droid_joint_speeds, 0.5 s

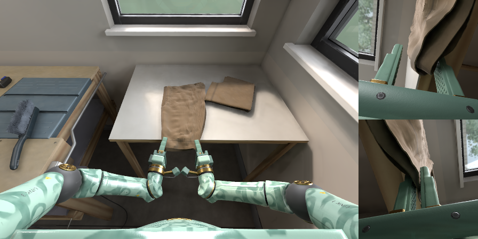R joints 32 21 -96 73 -45 -82 60, 464 -84 5, 99 15 -4, 3 2 100, 8. L joints 42 17 -112 72 -31 -92 68, 464 66 10, 98 -19 -2, -1 2 -100, 44. Torso joints 480. Base. Head 0 50. Camera 104 0 613, 64 0 -77, 0 -100 0

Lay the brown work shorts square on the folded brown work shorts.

[0.00, 0.00, 0.00, 0.00, 0.00, 0.00, 0.00, 0.93, 0.00, 0.02, 0.01, 0.04, 0.00, -0.01, -0.02, 0.75, 0.000, 0.000, 0.000, 0.000, 0.00, 0.00]
